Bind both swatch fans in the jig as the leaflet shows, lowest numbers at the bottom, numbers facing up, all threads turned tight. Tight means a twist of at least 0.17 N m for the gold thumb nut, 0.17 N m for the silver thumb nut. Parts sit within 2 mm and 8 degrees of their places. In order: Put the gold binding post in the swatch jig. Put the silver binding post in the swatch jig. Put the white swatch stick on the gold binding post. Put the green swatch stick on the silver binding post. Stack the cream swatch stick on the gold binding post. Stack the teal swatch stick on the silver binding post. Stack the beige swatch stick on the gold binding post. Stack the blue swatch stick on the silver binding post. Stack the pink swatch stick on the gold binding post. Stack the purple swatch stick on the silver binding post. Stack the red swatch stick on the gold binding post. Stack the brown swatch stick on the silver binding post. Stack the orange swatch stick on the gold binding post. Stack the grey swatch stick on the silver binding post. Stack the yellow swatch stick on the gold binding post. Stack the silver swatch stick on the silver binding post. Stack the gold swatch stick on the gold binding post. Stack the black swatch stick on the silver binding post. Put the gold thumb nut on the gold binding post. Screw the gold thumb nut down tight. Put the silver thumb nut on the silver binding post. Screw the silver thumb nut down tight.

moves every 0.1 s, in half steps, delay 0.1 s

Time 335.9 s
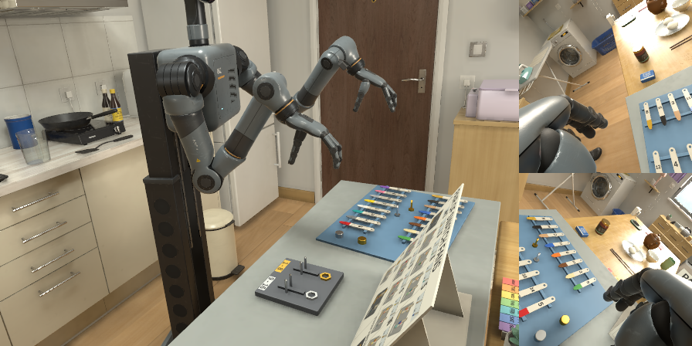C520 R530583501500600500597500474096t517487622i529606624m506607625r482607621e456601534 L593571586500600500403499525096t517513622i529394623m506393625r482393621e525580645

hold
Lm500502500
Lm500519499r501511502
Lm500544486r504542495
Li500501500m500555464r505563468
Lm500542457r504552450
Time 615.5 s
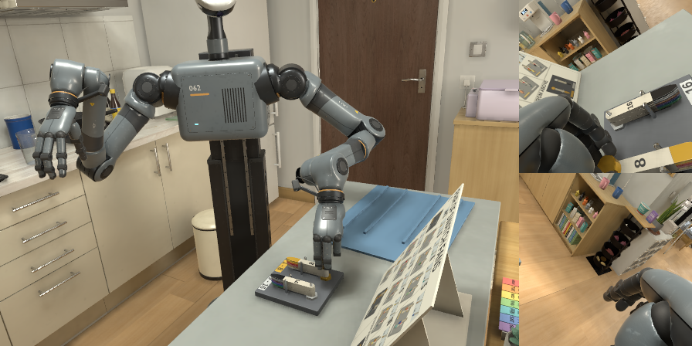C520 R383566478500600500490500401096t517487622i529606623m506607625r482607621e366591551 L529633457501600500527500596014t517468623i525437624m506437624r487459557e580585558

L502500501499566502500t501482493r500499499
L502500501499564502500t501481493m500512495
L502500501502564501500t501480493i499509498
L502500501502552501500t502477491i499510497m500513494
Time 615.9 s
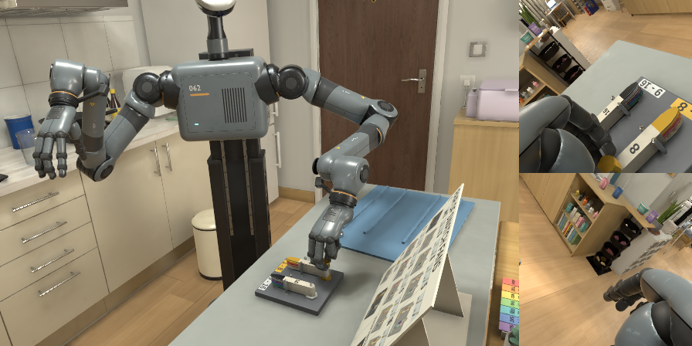C520 R383566478500600500490500401096t517487622i529606623m506607625r482607621e365591551 L529633457500600499569500572014t517468622i525437624m506437624r486457556e587572553

L500500500500528500500
Lt502480493i499509497m500512495
Lt501487496i500505498m500509496
hold
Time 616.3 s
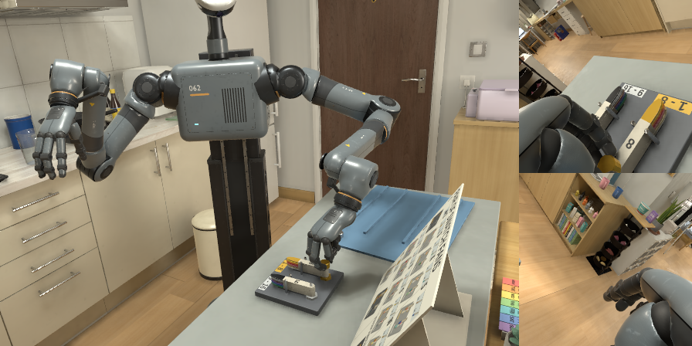C520 R383566478500600500490500401096t517487622i529606623m506607625r482607621e365591551 L529633457500600500581500559014t517468622i525437624m506437624r486457556e588568548

hold
L500500500t500489497i500504499m500507497
L502500501500494500500t500496499i500502500m500503499
L501498503500462500500t500501500i500499500m500499500
L499498502500430500500i500499500m500499500e496530541
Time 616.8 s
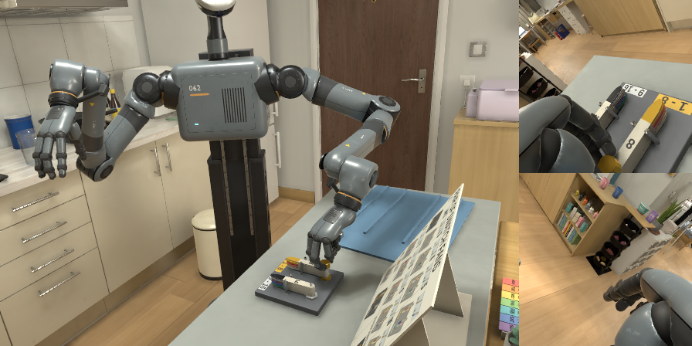C520 R383566478500600500490500401096t517487622i529606623m506607625r482607621e365591551 L529633457500600500580500560015t517469623i525437624m506437624r486457556e588568549

L497498503499412502500t500501500i500498500m500498500
L497498503499404502500t500502500i500497500m500498500
L496500501500400500500t500505500i500495500m500495499r500500501
L497500497498398499500r500501505
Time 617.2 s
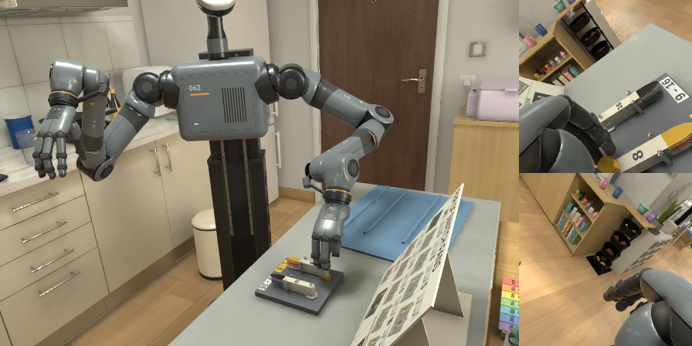C520 R383566478500600500490500401096t517487622i529606623m506607625r482607621e365591551 L529633458500600501541499591020t517471623i525435624m506434625r486457556e584579557

L497500497498400499500t500504501i500498501m500497500
L497498497499400497500i500499501r500501505
L497498497501400498500r500501505
L497500497501400498500r500501505
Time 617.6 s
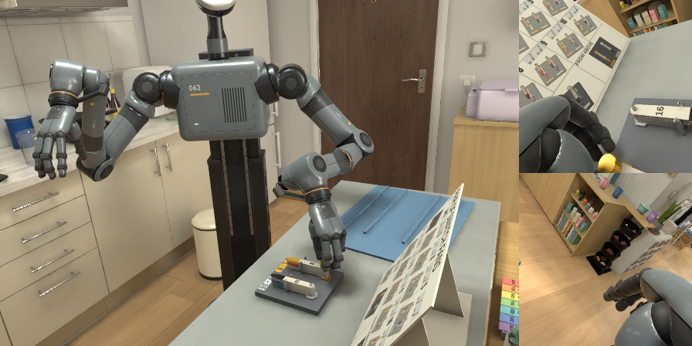C520 R383566478500600500490500401096t517487622i529606623m506607625r482607621e366591551 L529632457499600500460500592029t516476624i526430625m506430624r487459561e568597556

L497500495501400498500r500501504e409538438
L497500495501404498500
L499500497501434498500
L497500501
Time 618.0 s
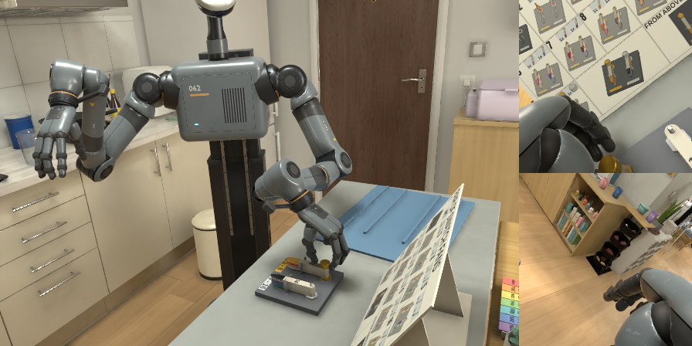C520 R383566478500600500490500401096t517487622i529606623m506607625r482607621e365591551 L529632456500600499409500542030t516476624i526430625m506430624r487460566e549605544

L501498503500494500500
L501498503
Lt500497500i500502500m500501500
L501502498t500494500i499506500m500505500
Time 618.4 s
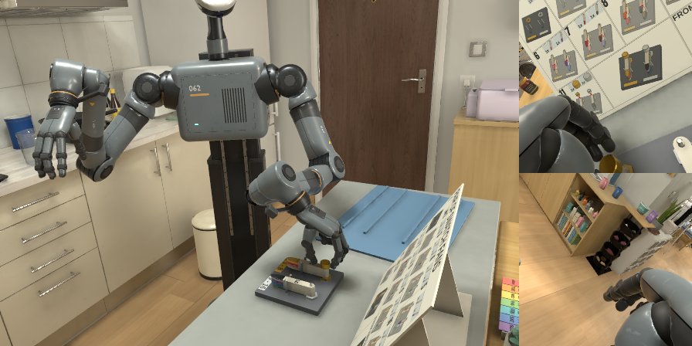C520 R383566478500600500490500401096t517487622i529606623m506607625r482607621e365591551 L529632456500600499405500531030t516476624i526430625m506430624r487460566e545606542

hold
L503500499t500495500i499506500m500505500
Lt500499500i500501500m500502500
Lt501490497i500506498m500504498r500500499
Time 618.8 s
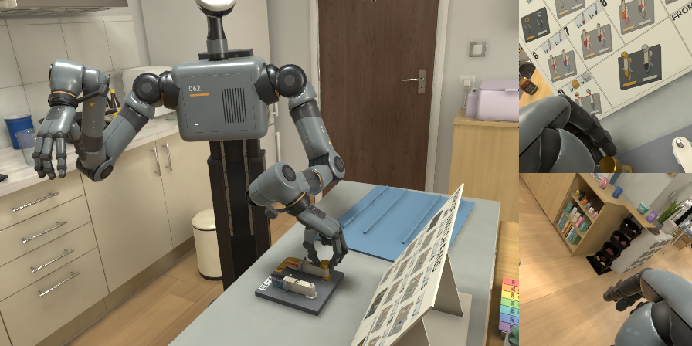C520 R383566478500600500490500401096t517487622i529606623m506607625r482607621e365591551 L529632456500600500405500531019t517471624i525436625m506434625r487460566e545606542

L500500500500502500500t502479492i499510496m500509496r500500497
L500500500501522498500t503478492i499511496m500509496
L499500502501548498500i499511496m500510496r500500497
L499500504500562500500t503478492i499512496m500511496r500500497e564482537
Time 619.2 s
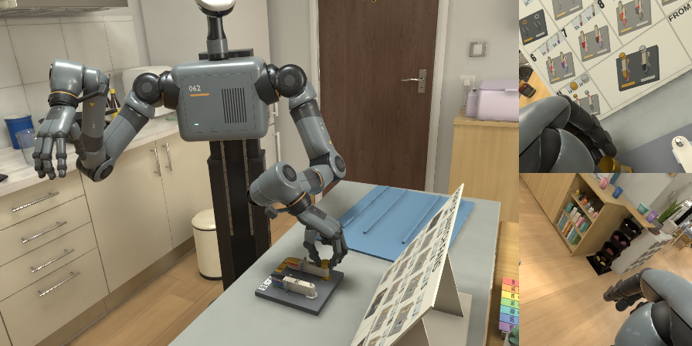C520 R383566477500600500490500401096t517487622i529606623m506607625r482607621e365591551 L529633456500600500407500537014t517468623i525437624m506436624r487460564e547606543

L501500504499564502500t502476491i499514496m500512495r500500497
L501500503500566500500t502477491i499513496r500500497
L499500502500566500500t502478492i499512496m500511496r500500497
L499502502500566500500t502480493i499511496m500510496
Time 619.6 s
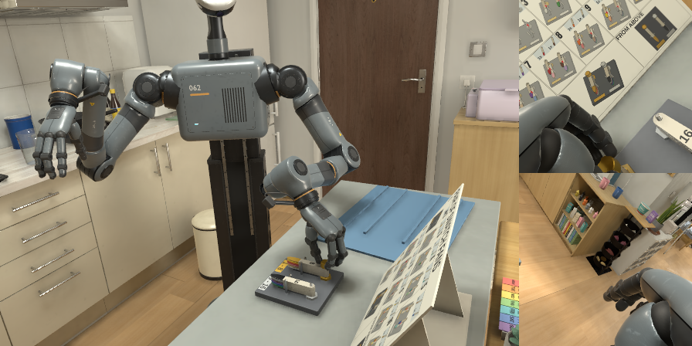C520 R383566478500600500490500401096t517487622i529606623m506607625r482607621e366591551 L529633457501600500434500575014t517468623i525438624m506436624r487460561e560601550

L501502503500566500500t502481494i499510497r500499498e560460529
L501502503499566502500t501483494i499509497m500508497
L501500503499566502500t501484495r500499499
L501500503500564500500t501485495i499508497m500507497r500499499
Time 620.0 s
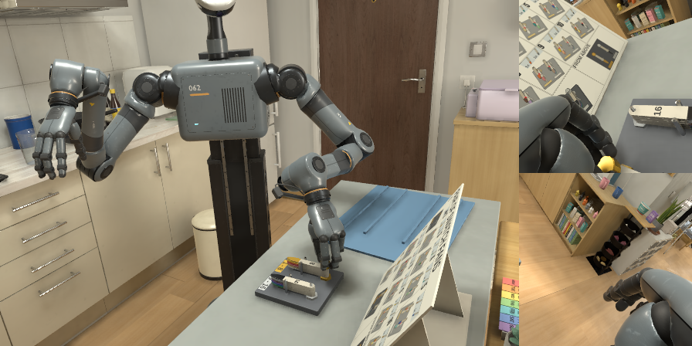C520 R383566478500600500490500401096t517487622i529606623m506607625r482607621e366591551 L529633457501600500477500597014t517468623i525438624m506436624r487459558e572593556

L502502501500566500500r500499499
L502502501502566501500r500499499
L502500501501564503500t501483494m500508497
L502500501499564502500t501481494i499510497m500509497
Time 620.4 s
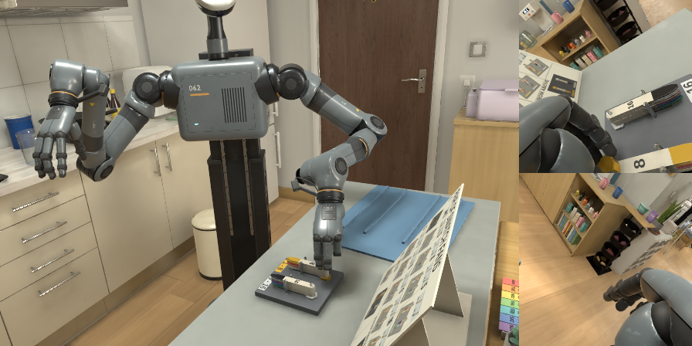C520 R383566478500600500490500401096t517487622i529606623m506607625r482607621e366591551 L529633457501600500526500597014t517468623i525438624m506436624r487458557e582582557

L502500501500566500500t502481493m500510496
L503502499502566501500
L501502498502564501500
L501500498499544502500
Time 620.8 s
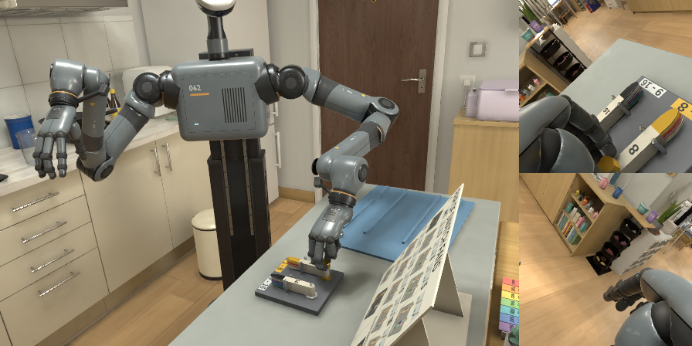C520 R383566478500600500490500401096t517487622i529606623m506607625r482607621e366591551 L529633457501600500563500577014t516468623i525438624m506436624r486458556e589568551

hold
hold
hold
L500500500t501488497i500506498m500506498
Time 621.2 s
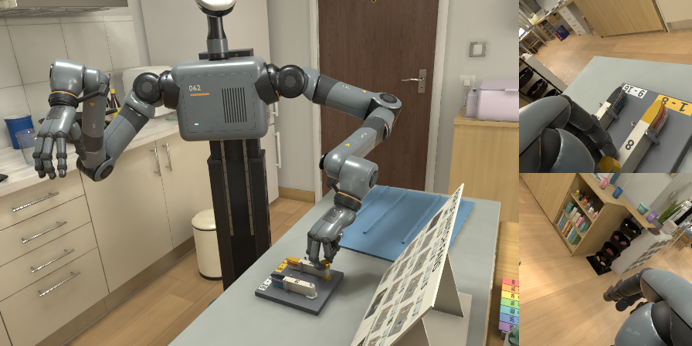C520 R383566478500600500490500401096t517487622i529606623m506607625r482607621e365591551 L529633457500600499581500559014t517468623i525438624m506436624r486458556e589565547

L502500501500494500500t500498500i500501500m500501500
L501500503500462500500t500501500i500499500m500499500e495532530
L501500503500426500500t500501500i500498500m500498500e486560552
L499498504500408500500t500501500i500498500m500498500
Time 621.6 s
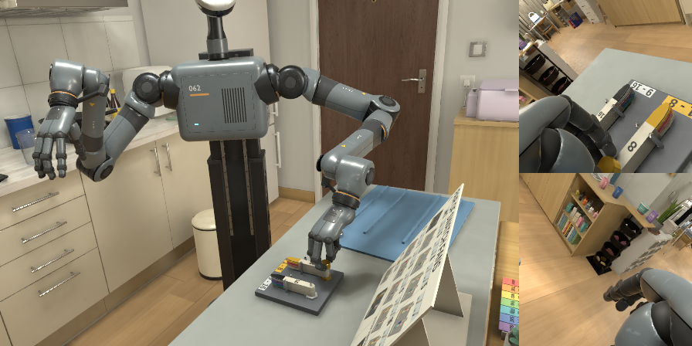C520 R383566477500600500490500401096t517487622i529606623m506607625r482607621e365591551 L529633457500600500574500568017t516470623i525437625m506435624r486458556e589568550

L497498501500402500500t500502500i500498500m500498500
L496500499498400499500t500506500i501495500m500495500r500501503
L497500497498400499500i501494500m500495500r500502506
L497500497498400499500i500496500m500497500r500502508
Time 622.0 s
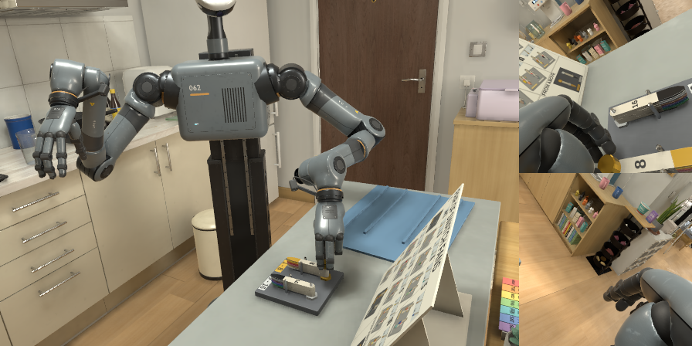C520 R383566478500600500490500401096t517487622i529606623m506607625r482607621e365591551 L529633458500600500503500600026t516474623i525432624m506430624r487458558e580585558

L497498497501402498500m500501500
L497498497501400498500r500500504
L497498497501402498500m500501500
L499500497501402498500r500500502e409534442
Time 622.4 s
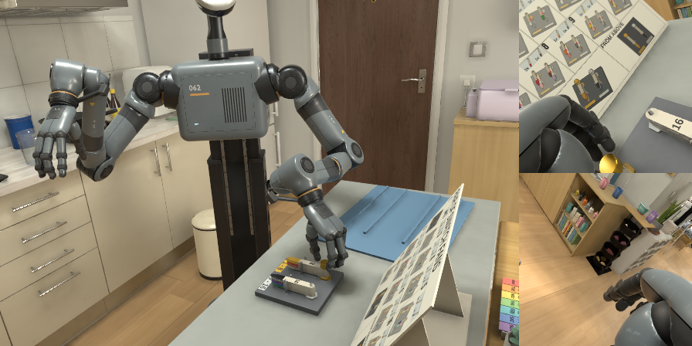C520 R383566478500600500490500401096t517487622i529606623m506607625r482607621e365591551 L529632457499600500435500576030t516476623i526430625m506430624r487460565e562601553

L497500497501406498500
L497498497501438498500
L498498499
L501500503501496498500
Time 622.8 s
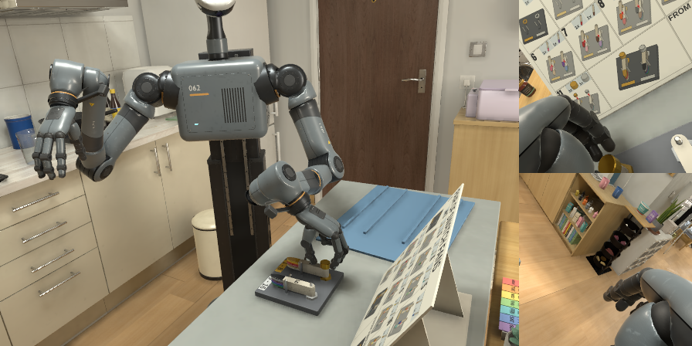C520 R383566477500600500490500401096t517487622i529606623m506607625r482607621e365591551 L528632456500600500405500532030t516476623i526430625m506430624r487460567e545606543

hold
Lt500499500i500502500m500501500
L501500498t500496500i500504500m500504500
L503500497i500504500
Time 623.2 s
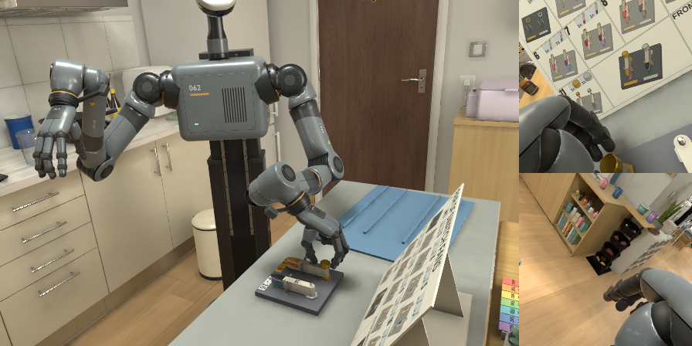C520 R383566478500600500490500401096t517487622i529606623m506607625r482607621e365591551 L529632457500600500405500531029t516476623i526431625m506430624r487460567e545606542

Lt500496500i500505500m500504500
Lt500497500i500505500m500504500
L500500500t500497500m500504500
L500500500500502500500t500501500i500501500m500501500
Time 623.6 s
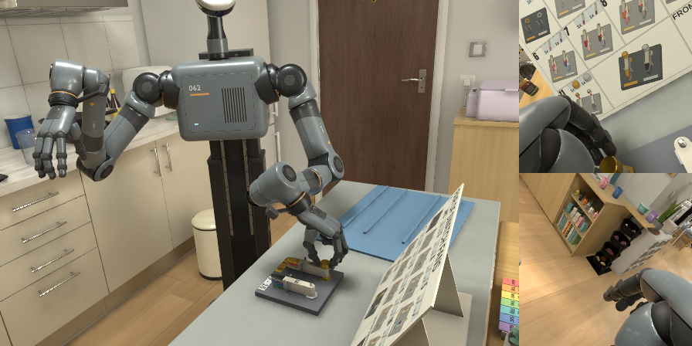C520 R383566478500600500490500401096t517487622i529606623m506607625r482607621e366591551 L529632456500600500405500531019t516472623i525436625m506436624r487460567e545606542

L500500500500524500500t501489497i500505498m500504498r500500499
L499502502500550500500t503475491i499512496m500510495r500500497
L499502504500562500500t504467486i499516494m500514493e564486537
L499500504499564502500t504470487m500513494r500500497
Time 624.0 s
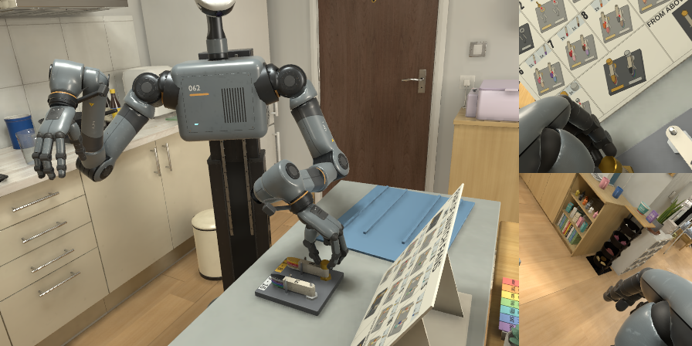C520 R383566478500600500490500401096t517487622i529606623m506607625r482607621e366591551 L529633456501600500415500553015t517469623i525437624m506437623r487460565e549605545

L499500502499566502500t504470488i499517494m500514494r500500497
L499500502500568500500t503472488r500500497
L499500502500566500500t503474490i499516495m500513495r500500497e563464533
L501502503500564500500t503477491i499514496m500511496r500500497
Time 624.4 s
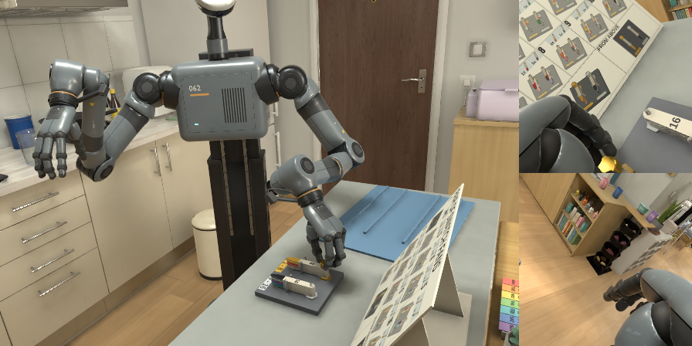C520 R383566478500600500490500401096t517487622i529606623m506607625r482607621e365591551 L529633457501600500450500587014t517468623i525437624m506437623r487460561e563600553

L501502503500566500500t503480493i499512496m500510496
L501502503499566502500t502482494i499511496m500508497r500499498
L499502502501566503500t501485495i499509497m500507497r500499498
L499502502502566501500t501487496
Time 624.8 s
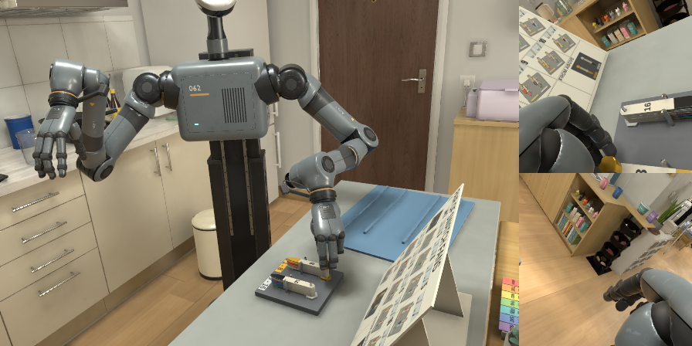C520 R383566478500600500490500401096t517487622i529606623m506607625r482607621e365591551 L529633457501600500490500600014t517468623i525437625m506437624r487460559e575592558

L500502500500564500500r500499499
L500502500499564502500t502485495
L499502502499566502500t502483495i499510497m500508497r500499499
L499502502500566500500t502481493i499511496m500509496r500499499
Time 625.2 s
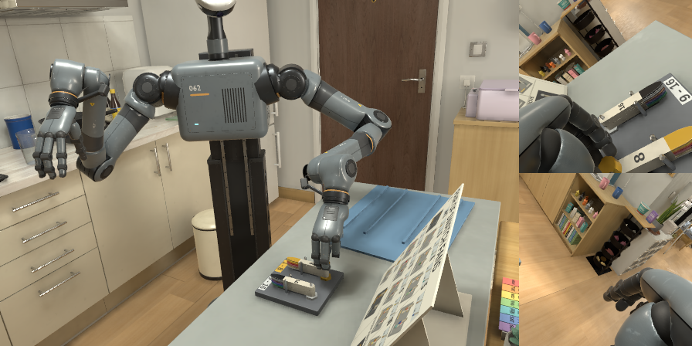C520 R383566478500600500490500401096t517487622i529606623m506607625r482607621e365591551 L529633457500600500544500590015t516469623i525437624m506437624r487458557e584579556

R498500499 L500502500502564501500t502480493i499512496m500510496
L500502500502562501500
L500500500502540501500t503478492
L499500502500516500500
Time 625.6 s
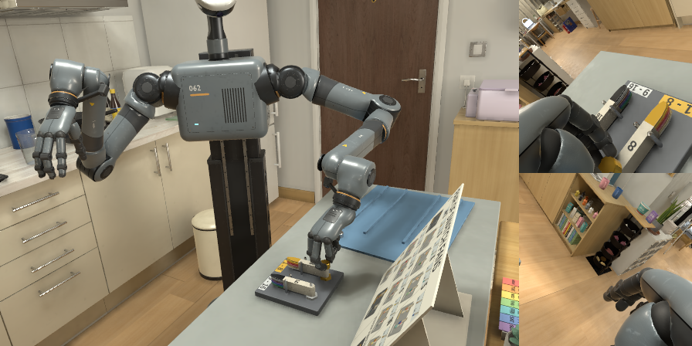C520 R383566478500600500490500401096t517487622i529606623m506607625r482607621e365591551 L529633457500600500579500561015t516469623i525438624m506438623r486457556e589567549

hold
Lt503479493
R500500500 Lt502483495i499509497m500508497
L500502500t501494498i500503499m500503499
L502502501502496501500t500501500i500499500m500499500
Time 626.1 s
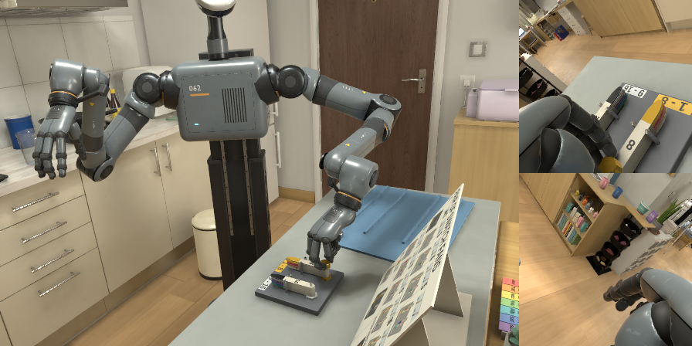C520 R383566478500600500490500401096t517487622i529606623m506607625r482607621e365591551 L529633457500600500581500559015t516469623i525438624m506437624r486457556e589566548

L501502503502466501500t500501500i500499500e497522524
L499500504500432500500t500501500i500499500m500498500e488554551
L499498504498414499500t500502500i500498500m500498500
L497496501498406499500t500505500i501495500m500495500r500500501
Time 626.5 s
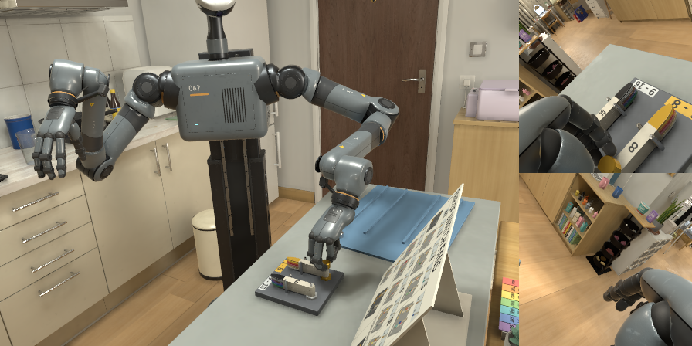C520 R383566477500600500490500401096t517487622i529606623m506607625r482607621e365591551 L529633457500600501565499576019t516471623i525436624m506435624r486457556e587572552

L496496499498404499500i501495500m500495500r500501505
L497498497498406499500t501504500i500496500m500495500
L499500497498404499500m500498500r500501505
L499498497498406499500r500501505
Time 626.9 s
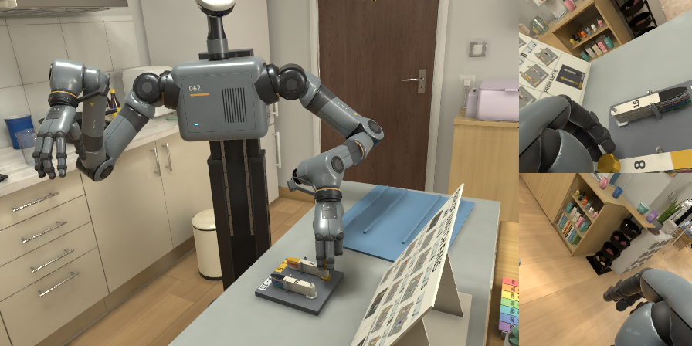C520 R383566478500600500490500401096t517487622i529606623m506607625r482607621e365591551 L529633458500600501500499600029t516476623i526431624m506429624r487458560e577589559

L499498496499406497500m500501500r500501505
L499498496501406498500r500501504
L497498495501404498500
L497498495501408498500
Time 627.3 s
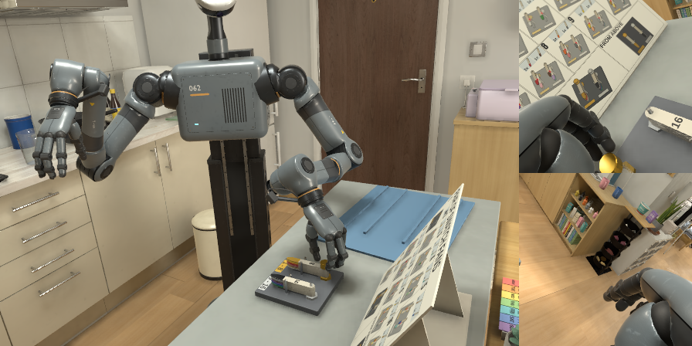C520 R383566478500600500490500401096t517487622i529606623m506607625r482607621e365591551 L529633457499600500436499577030t517477623i526430624m506429624r487459566e559602552

L499498497501438498500
L500498500501474498500
L504498501e502498494
L502498501e505496497
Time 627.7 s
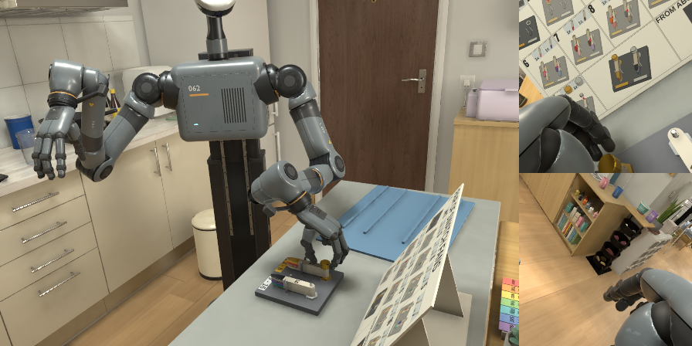C520 R383566477500600500490500401096t517487622i529606623m506607625r482607621e365591551 L529633457500600500409500541030t517477623i526430624m506429624r487460567e546606544

Le503498499
hold
hold
hold
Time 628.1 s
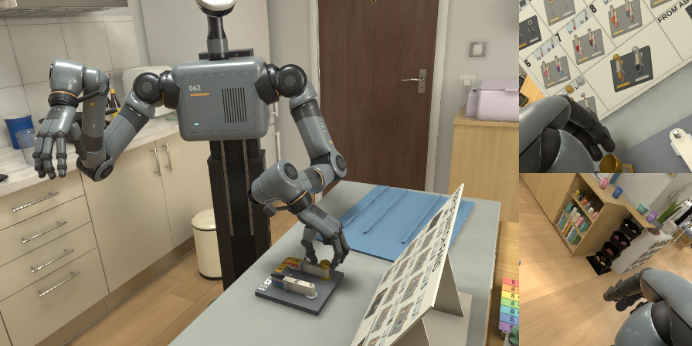C520 R383566478500600500490500401096t517487622i529606623m506607625r482607621e365591551 L529632457500600500409500541030t517477623i526430624m506429624r487460567e547606544

L502498501
hold
hold
R500500500 L501500498i500501500
L501502498t500497500i500504500m500504500
